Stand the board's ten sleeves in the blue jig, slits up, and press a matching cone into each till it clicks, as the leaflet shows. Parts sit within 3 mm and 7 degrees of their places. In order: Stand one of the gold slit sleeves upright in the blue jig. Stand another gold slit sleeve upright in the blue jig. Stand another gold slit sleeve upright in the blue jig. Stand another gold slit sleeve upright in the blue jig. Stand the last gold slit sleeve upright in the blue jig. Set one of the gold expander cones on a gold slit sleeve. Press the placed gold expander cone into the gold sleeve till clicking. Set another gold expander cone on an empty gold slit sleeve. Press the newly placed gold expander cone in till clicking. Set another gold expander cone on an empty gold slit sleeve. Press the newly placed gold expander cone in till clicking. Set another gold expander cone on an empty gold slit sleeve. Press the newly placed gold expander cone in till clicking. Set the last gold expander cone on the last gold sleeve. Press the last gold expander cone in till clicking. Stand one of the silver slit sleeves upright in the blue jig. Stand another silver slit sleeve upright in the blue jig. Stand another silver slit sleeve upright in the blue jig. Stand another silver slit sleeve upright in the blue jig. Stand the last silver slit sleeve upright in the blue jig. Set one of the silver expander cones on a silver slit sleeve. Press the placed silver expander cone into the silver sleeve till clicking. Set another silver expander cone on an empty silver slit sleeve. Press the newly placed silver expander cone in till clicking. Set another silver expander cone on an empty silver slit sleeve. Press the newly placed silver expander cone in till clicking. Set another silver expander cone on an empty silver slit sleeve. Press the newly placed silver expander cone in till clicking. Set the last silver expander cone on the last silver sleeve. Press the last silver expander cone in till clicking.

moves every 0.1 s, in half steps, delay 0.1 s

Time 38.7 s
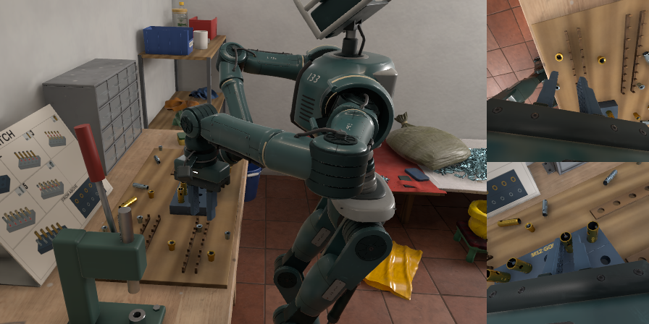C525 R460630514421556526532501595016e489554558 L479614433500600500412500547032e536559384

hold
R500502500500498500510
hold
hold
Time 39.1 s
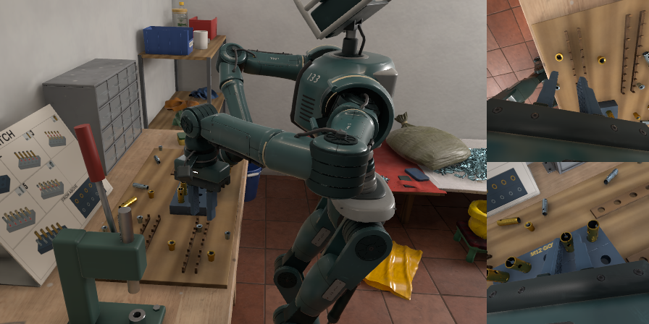C525 R460630514421555525531501595026e489554558 L479614433500600500412500547032e536559384

hold
R501496499 L497500503
R510484495 L481504518
R520470499 L459508535500498500500
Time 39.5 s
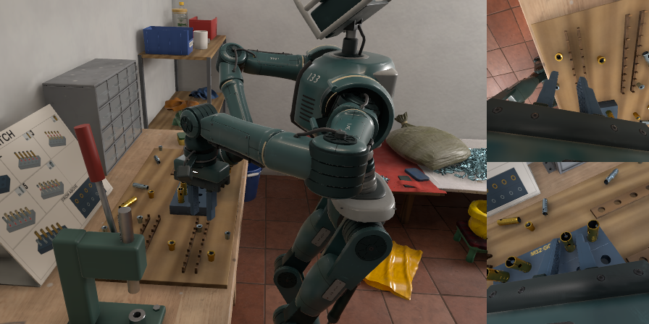C525 R460630514421556525531501595026e489554558 L479614434500600500412500547032e536559384

R526462516498500496500 L430516560
R530464544498502490500 L410522578500498500500e393476558
R531468584495502482500 L399528589500496500500
R530476617491500472506 L399530589
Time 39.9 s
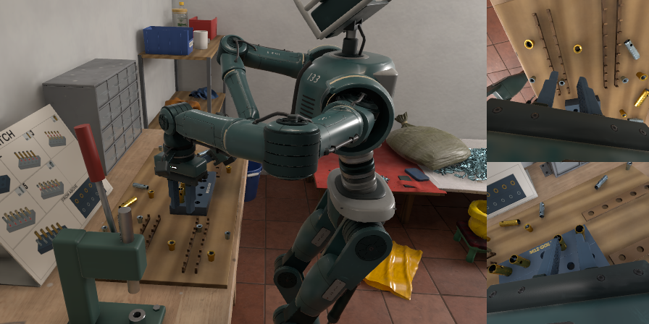C525 R466622519424560525531500595026e490548563 L464618447501600500411500546032e519555392

R529480632489500462500e529454676 L401532588500496500500
R531484636489500456500e555460692 L399532589500496503500
R529486635487500452500e583474694 L398532588500496503500
R529488632484500450500e609494688 L399534586
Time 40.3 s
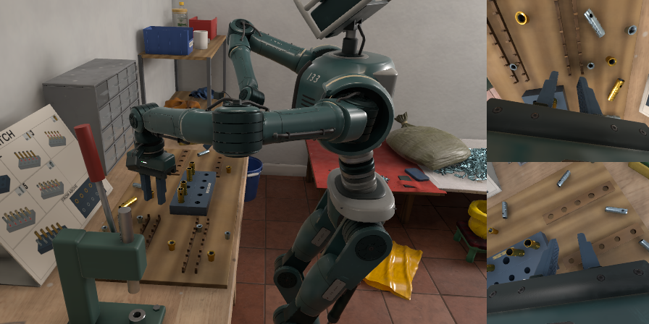C525 R473618549446582518531500595032e501539607 L441626468501600500410501543032e494557417

R528488634483502448500e628510670 L399534586501498501500
R526490632484500450500e631524638 L410532580
R526490632486500454500 L435524557500498503500
R526490632487500458500 L461514532
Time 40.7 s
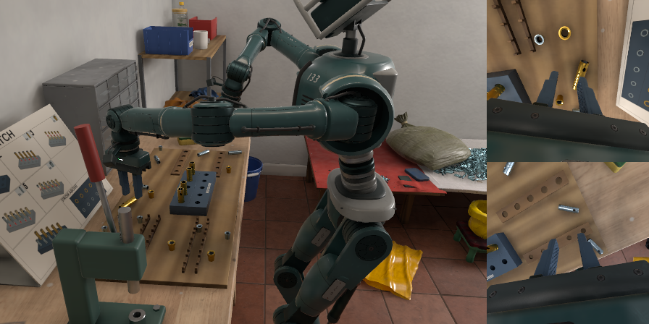C525 R479616577478597507531501595032e528543637 L424632484502600501409501542032e484564442

R525494631490500463500 L482504510
R522496622492500471500
R517502590497500480500 L499500499
R510504553501500490500
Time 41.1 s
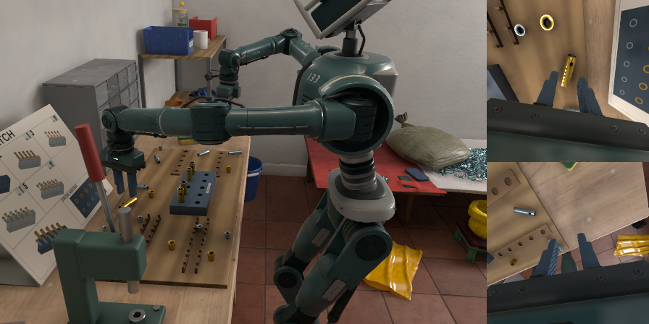C525 R485615601498600499532502595032e546553646 L422633486501600501409500542032e484565446

R504504525
hold
hold
hold
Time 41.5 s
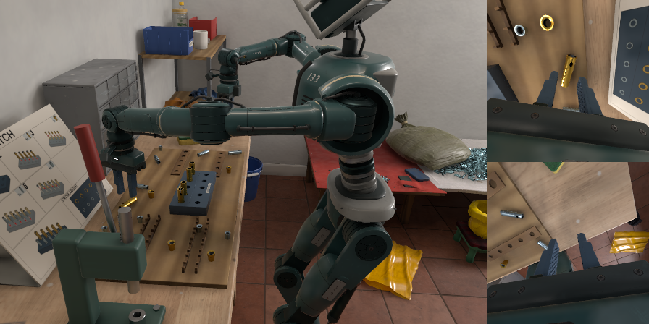C525 R485615604500600500531500595032e547554647 L421633486500600501409500542032e484565446

L500516500
L500532500
L500540500
L497534500
L500526500
